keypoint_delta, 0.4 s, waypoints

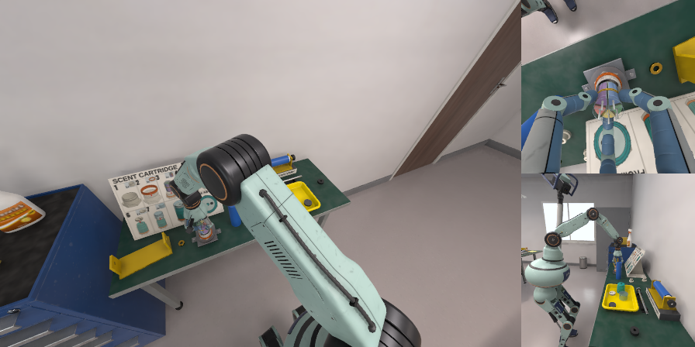R -254 677 402, 0 100 0, -89 0 46, 36, tips 0 -26 146, 23 13 146, -23 13 146. Base. Camera 776, 0 68 73, 100 0 0

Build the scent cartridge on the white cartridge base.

R500509500486500508513500494t500508497i488493495m511494495 B500500500
